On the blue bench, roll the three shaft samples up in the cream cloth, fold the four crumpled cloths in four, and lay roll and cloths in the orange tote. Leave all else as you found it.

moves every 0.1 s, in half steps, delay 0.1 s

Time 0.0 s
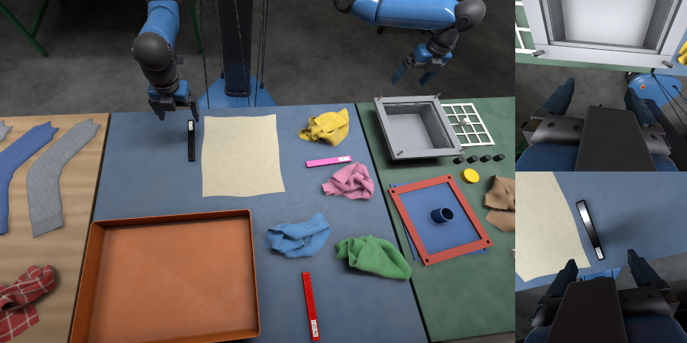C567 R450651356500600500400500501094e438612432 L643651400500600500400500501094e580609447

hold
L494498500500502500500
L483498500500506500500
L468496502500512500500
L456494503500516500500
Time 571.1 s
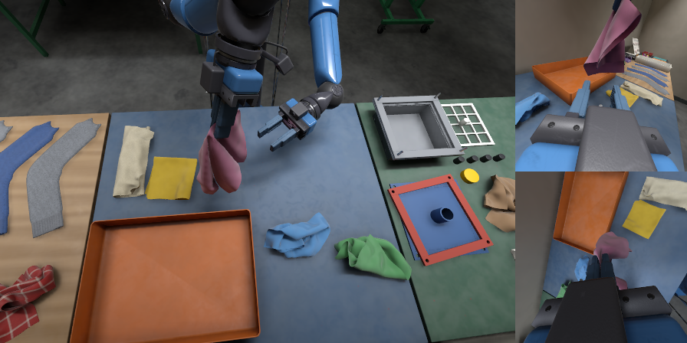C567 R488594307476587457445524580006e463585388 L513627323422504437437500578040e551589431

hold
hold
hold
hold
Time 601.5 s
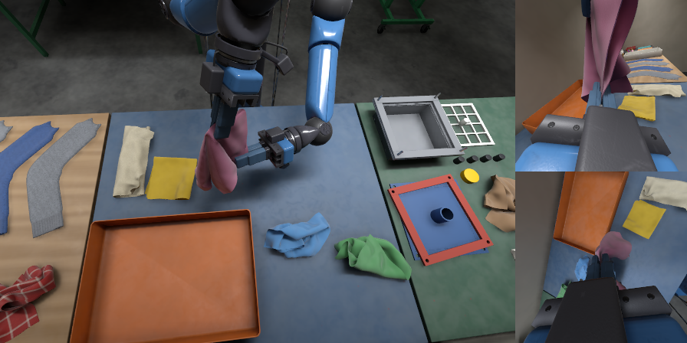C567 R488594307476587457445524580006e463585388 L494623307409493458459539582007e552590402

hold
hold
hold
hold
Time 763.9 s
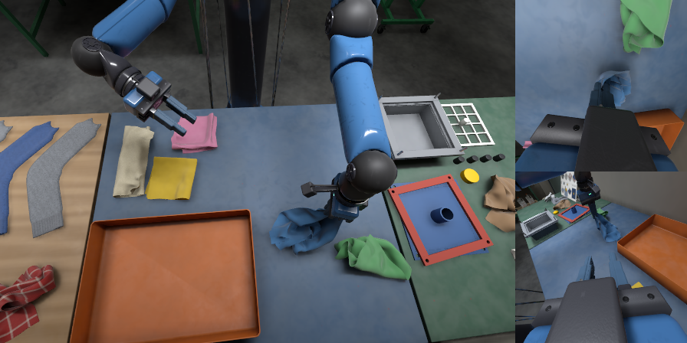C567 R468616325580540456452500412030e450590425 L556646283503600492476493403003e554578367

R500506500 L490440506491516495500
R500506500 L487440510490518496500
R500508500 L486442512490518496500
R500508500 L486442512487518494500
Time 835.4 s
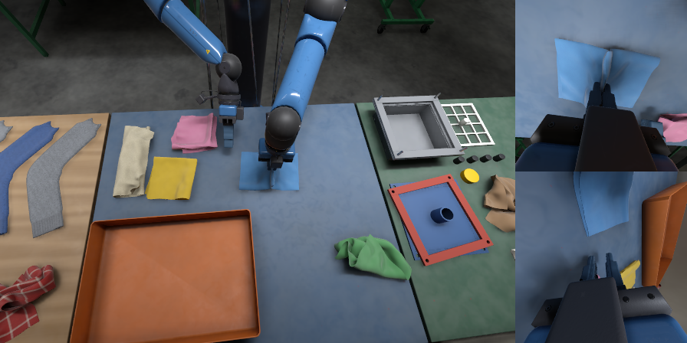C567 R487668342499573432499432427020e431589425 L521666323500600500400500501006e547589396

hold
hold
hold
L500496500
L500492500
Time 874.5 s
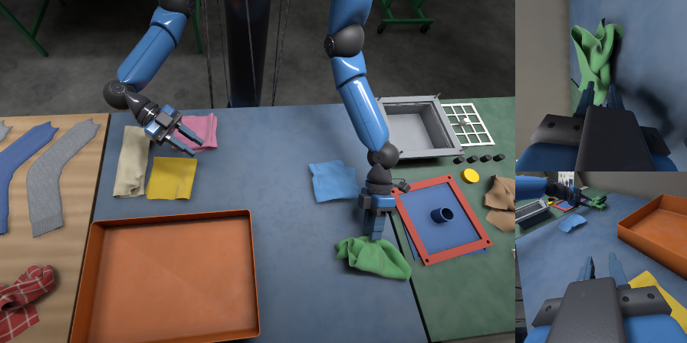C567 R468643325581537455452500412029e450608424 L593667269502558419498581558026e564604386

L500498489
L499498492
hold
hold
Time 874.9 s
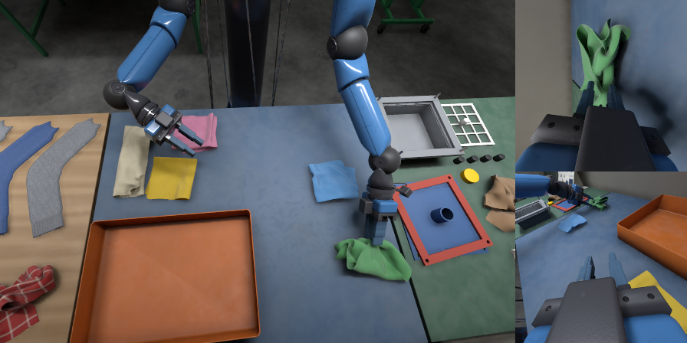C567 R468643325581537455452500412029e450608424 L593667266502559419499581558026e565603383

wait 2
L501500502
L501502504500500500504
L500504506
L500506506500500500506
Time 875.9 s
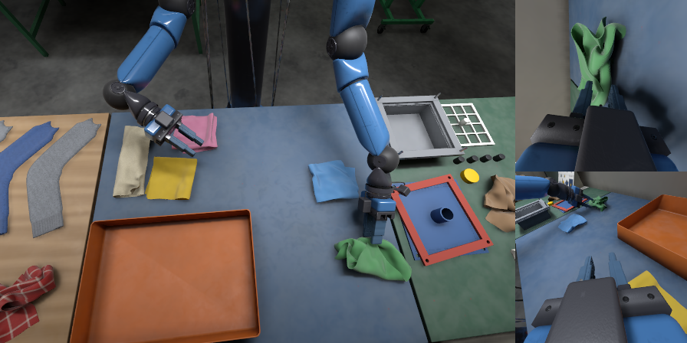C567 R468643325581537455452500412029e450608424 L593668268502558419498581558032e565603384

hold
hold
L500500500
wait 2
L499500498502500499500
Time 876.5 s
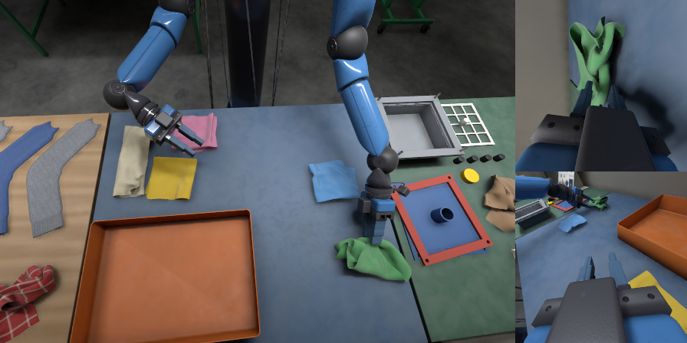C567 R468643325581537455452500412029e450608424 L593669267502559419499581558032e565603383

L499502498504500500497
L499502496509500501500
L499502496513500499500
L500502496513500499493
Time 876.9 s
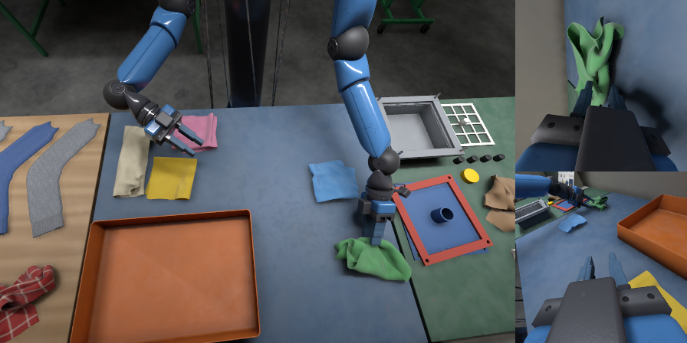C567 R468643325581537455452500412029e450608424 L593669267502562422498578562030e565602382

L501506497513500499492
L501508502511500500500
L500506504507500501497
L499504509
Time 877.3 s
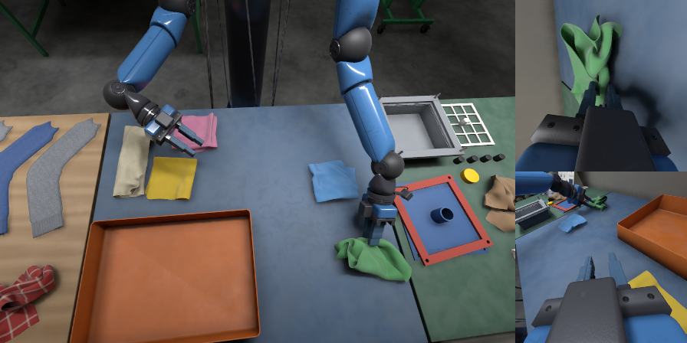C567 R468643325581537455452500412029e450608424 L593671267502569427499573569018e566601379

L501500513
L501498514
L501498513
L500500511
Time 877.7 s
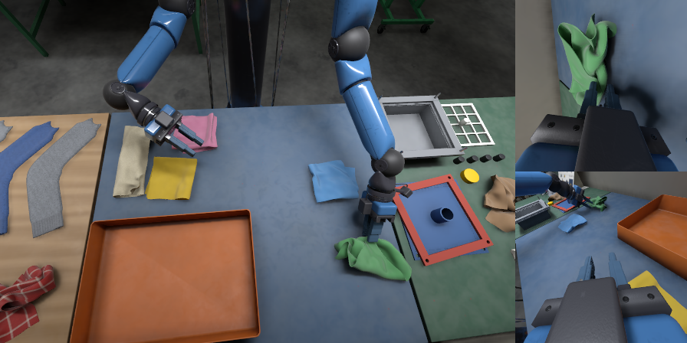C567 R468643325581537455452500412029e450608424 L593671269502569428498572569018e565602381

L500498506
hold
hold
hold
L499496498
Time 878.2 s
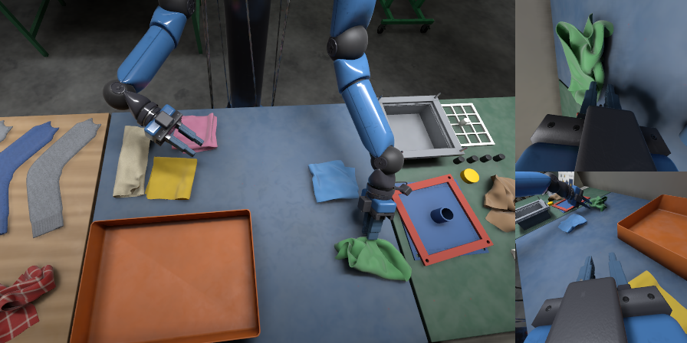C567 R468643325581537455452500412029e450608424 L593671270502569428498572569018e565602383

L500494496
L501494491
L500500489
L501504493
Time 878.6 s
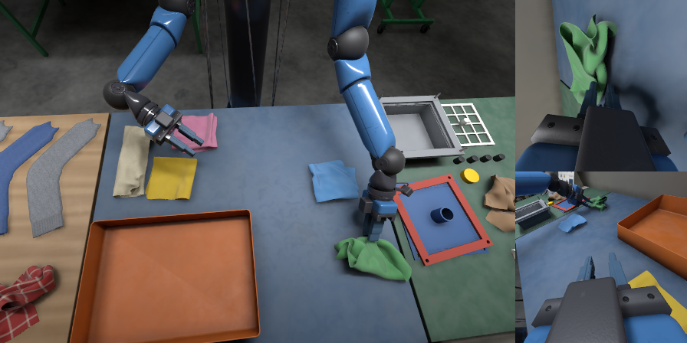C567 R468643325581537455452500412029e450608424 L593670269502569428498572569018e565602382

L501508497500500500495
hold
L500500500500500500491
L500496500500500500493
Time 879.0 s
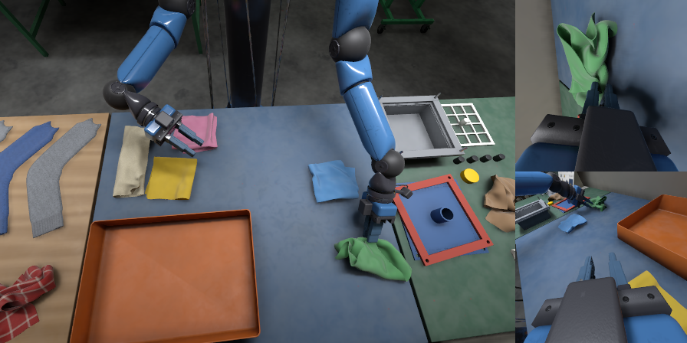C567 R468643325581537455452500412029e450608424 L593671268502569428498572569009e566601380

L500496500
L500496500500500500495
L499494498
L499494498
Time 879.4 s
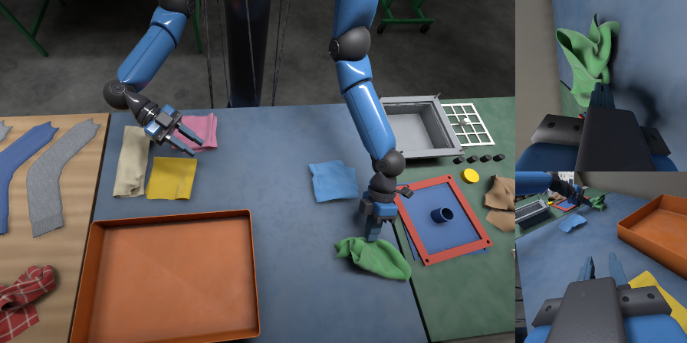C567 R468643325581537455452500412029e450608424 L593670268502569428498572569002e566602380

L499496498
hold
L500498500
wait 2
L500496500
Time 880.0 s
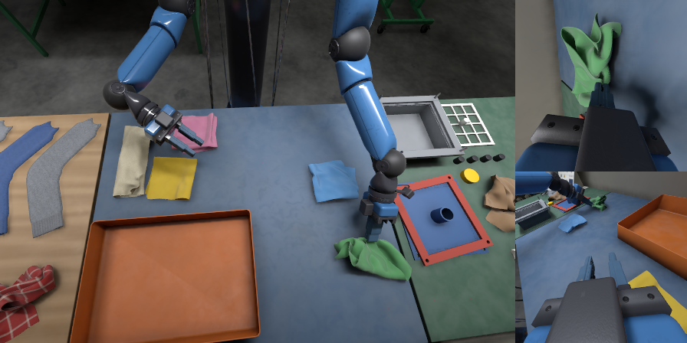C567 R468643325581537455452500412029e450608424 L593670268502569428498572569002e566602380

L501494502
L501492502
L500490504
L500486504
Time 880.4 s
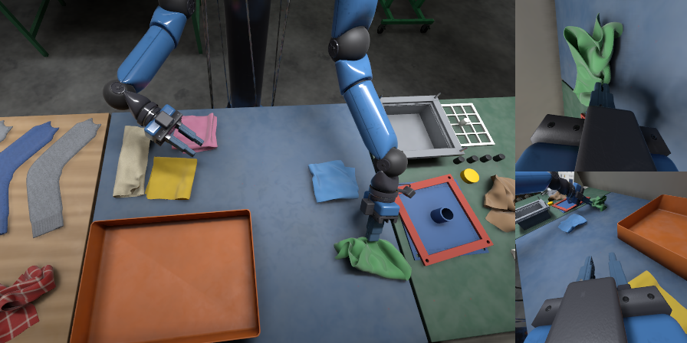C567 R468643325581537455452500412029e450608424 L593668268502569428498572569002e565602381

L500482504
L500480504
L500482504
L501486504
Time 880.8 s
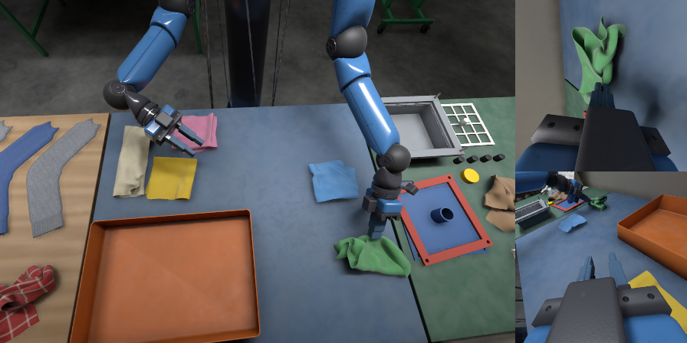C567 R468643325581537455452500412029e450608424 L593664269502569428498572569002e564603384

L501488504
L499490503
hold
L500496500
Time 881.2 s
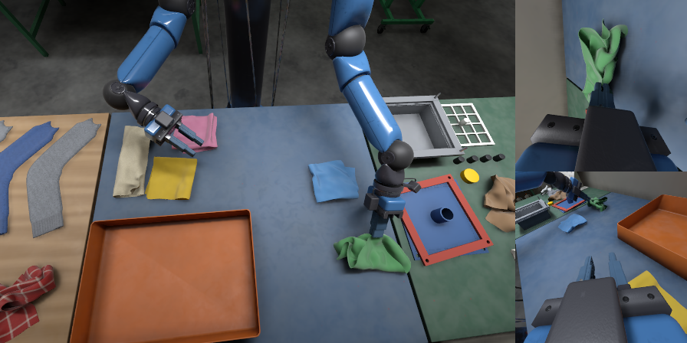C567 R468643325581537455452500412029e450608424 L593662270502569428498572569002e564603385

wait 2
L500500500
hold
R500498500 L500498500
R500488500e500488500 L500488500e500488500
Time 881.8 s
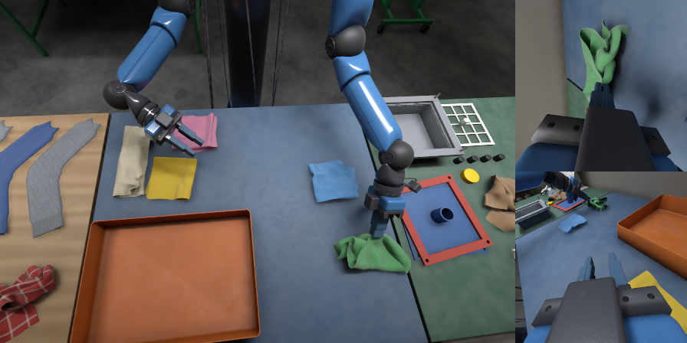C567 R468643325581537455452500412029e450608424 L593662270502569428498572569002e564603385

R500472500e500472500 L500472500e500472500
R500458500e500460500 L500456500e500462500
R498450501e501458502 L501448502e499460503
R498450501e501458502 L499450503e499460503
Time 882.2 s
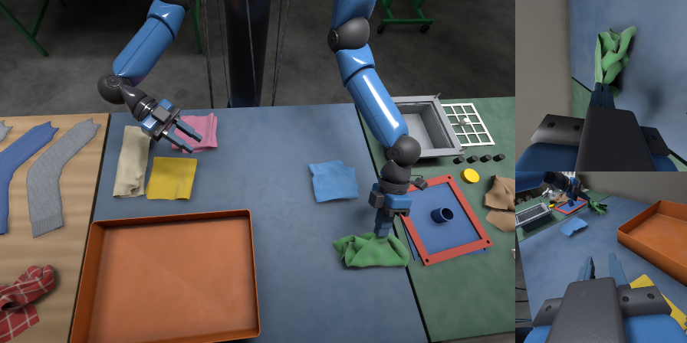C567 R468636325581537455452500412029e450603424 L593655270502569428498572569002e564598385

R500458500e501458502 L498458501e500460500
R500462500e500460500 L500462500e500458500
R500470500e500460500 L500470500e501458497
R500484500e499472498 L500486500e501472497
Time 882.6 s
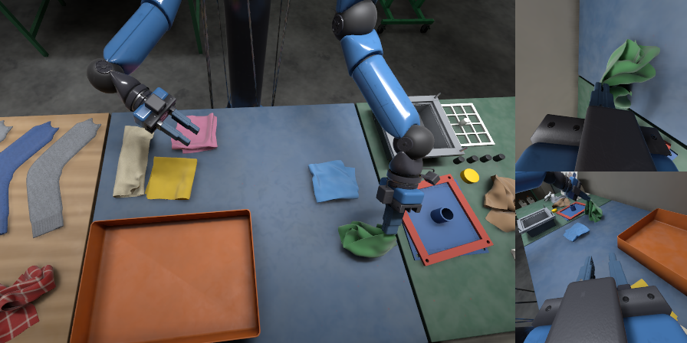C567 R468627325581537455452500412029e450594424 L593645270502569428498572569002e564589385

hold
hold
hold
hold
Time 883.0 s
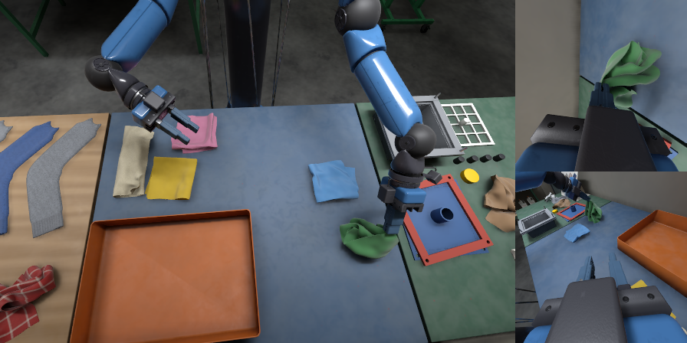C567 R468626325581537455452500412029e449590424 L593645270502569428498572569002e564586385

L500498500
hold
hold
hold
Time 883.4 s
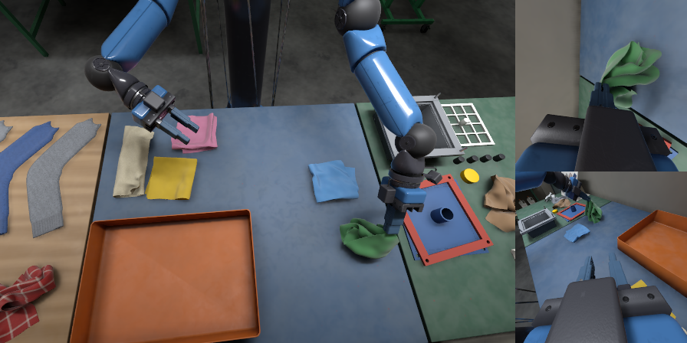C567 R468626325581537455452500412029e450590424 L593645270502569428498572569002e564586385

hold
hold
L498494501
L498486501500502500500
L497478503
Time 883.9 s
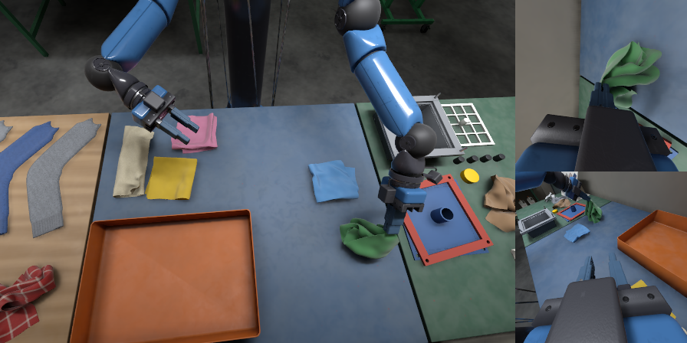C567 R468626325581537455452500412029e450590424 L593644270502569428498572569002e564586385

L495470504500504500500
L493462503500504500500
L493454503501504502500
L491446504501506502500
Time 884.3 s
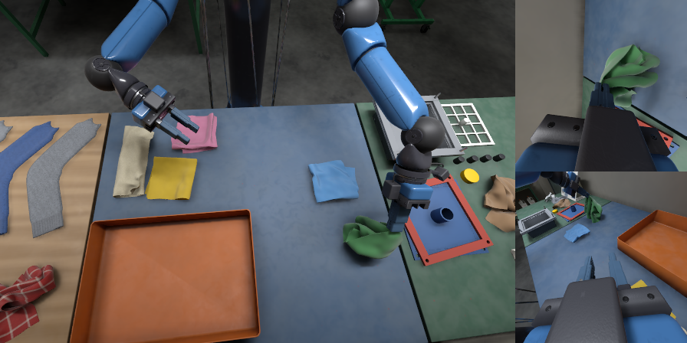C567 R468626325581537455452500412029e450590424 L592638270500569428500572569002e563586387

L489438504499508503500
L485434506499508503500
L483434505501506502500
L478436504501506502500
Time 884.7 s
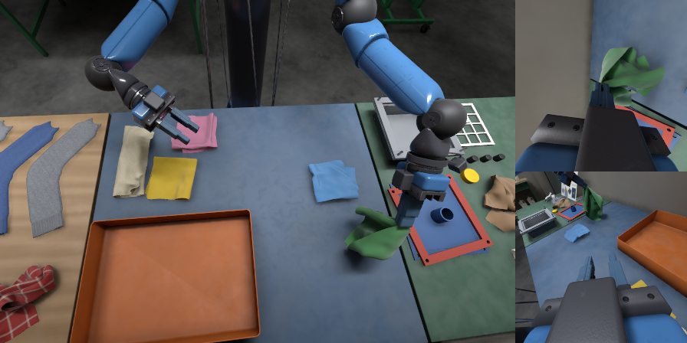C567 R468626325581537455452500412029e450590424 L590625271495569428502572569002e563587388

L474438506501508502500
L471440507501508504500
L468442506501506504500
L465444505501506504500
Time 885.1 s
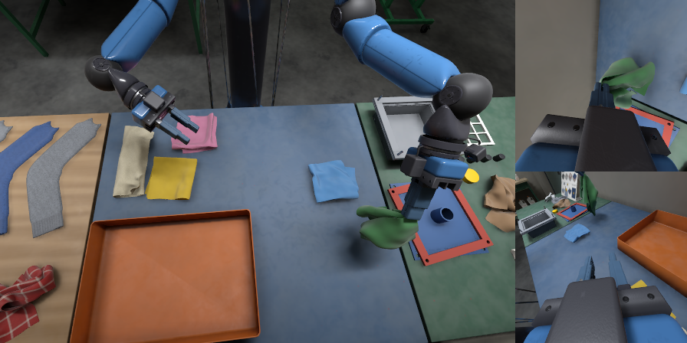C567 R468626325581537455452500412029e450590424 L584611273491570429504572570002e562587388

L462444507501508504500
L459446510501508504500
L456452513501506504500
L448458516502506506500
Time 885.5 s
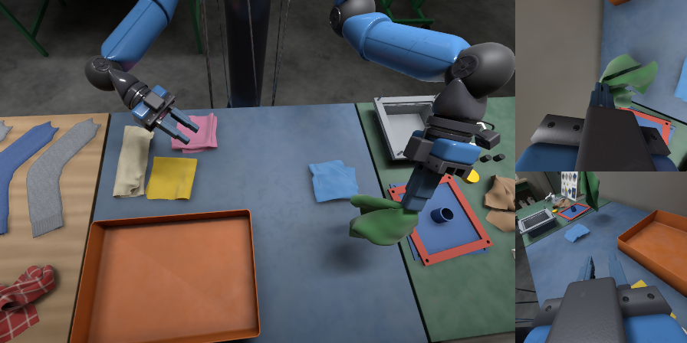C567 R468626325581537455452500412029e450590424 L575598275485570430506571570002e561587387

L445466520502506506500
L442472521501504504500
L442474523501504504500
L441474524502506506500
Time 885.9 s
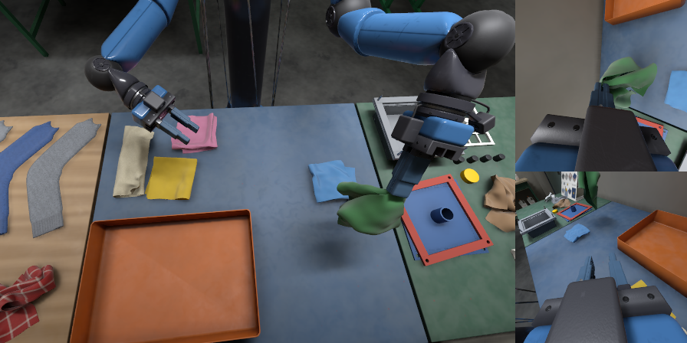C567 R468626325581537455452500412029e450590424 L564591279481571432506570571002e559587388

L440476522502506506500
L441478524504504505500
L443480529504504505500
L444482533
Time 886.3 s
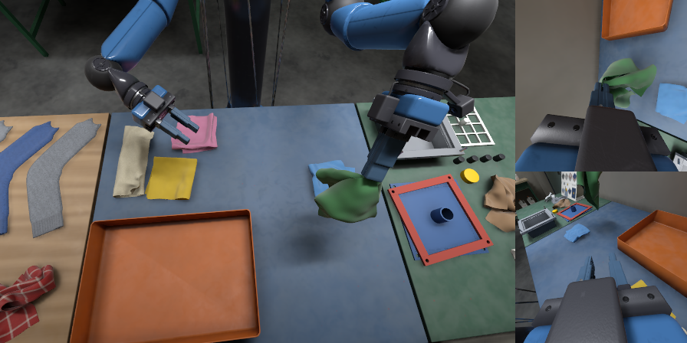C567 R468626325581537455452500412029e450590424 L551586284476571434506569572002e556588389

L444486538502502506500
L445490541504502505500
L450496546504502505500
L451496545504502505500
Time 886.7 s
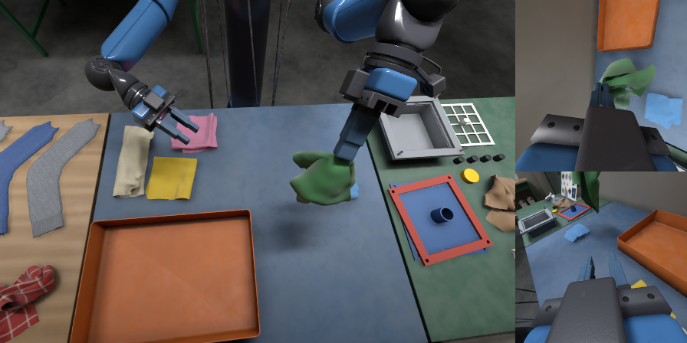C567 R468626325581537455452500412029e450590424 L537583293473572436505567574002e553589396

L453496545504500505500
L458498540504500505500
L463498536
L469498530501500504500
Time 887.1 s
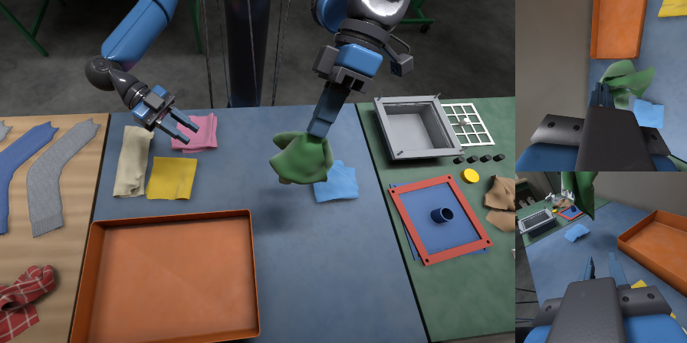C567 R468626325581537455452500412029e450590424 L529582302470573438502566575002e552590400

L475498523501500504500
L483498516
L489500511501502502500
hold
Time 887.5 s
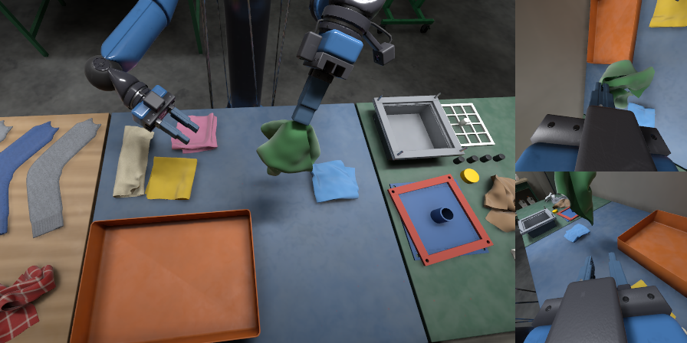C567 R468626325581537455452500412029e450590424 L523582307469572438501565576002e552590404

hold
hold
hold
hold
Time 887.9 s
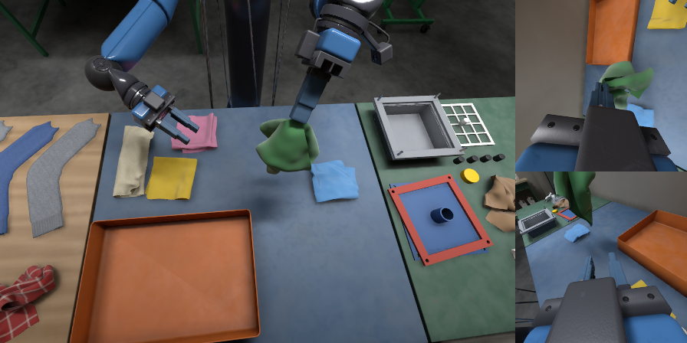C567 R468626325581537455452500412029e450590424 L523582308468572439501565576002e552590405

hold
hold
hold
hold
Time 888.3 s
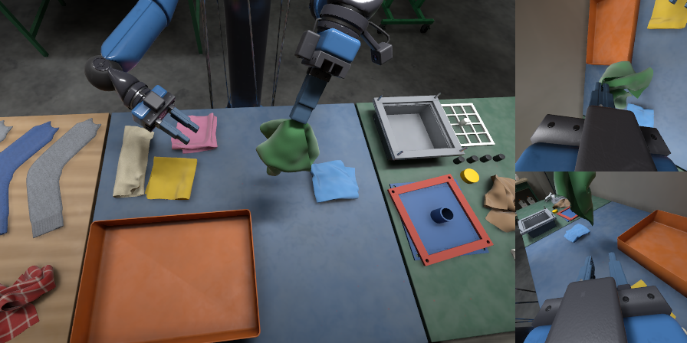C567 R468626325581537455452500412029e450590424 L523582308468572439501565576002e552590405

hold
hold
hold
hold
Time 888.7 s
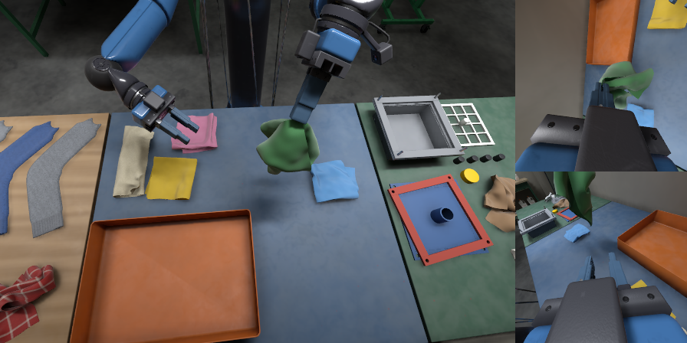C567 R468626325581537455452500412029e450590424 L523582308468572439501565576002e552590405

hold
hold
hold
hold
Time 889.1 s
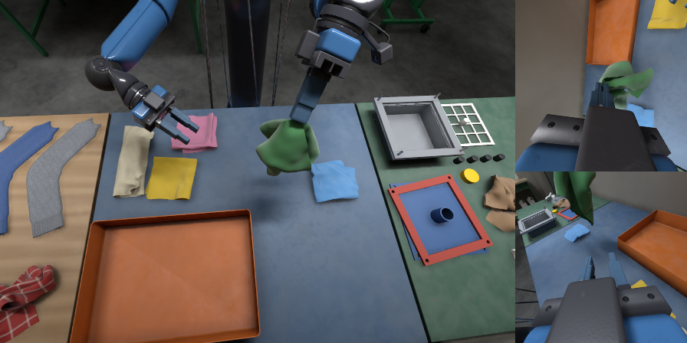C567 R468626325581537455452500412029e450590424 L523582308468572439501565576002e552590405

hold
hold
hold
hold
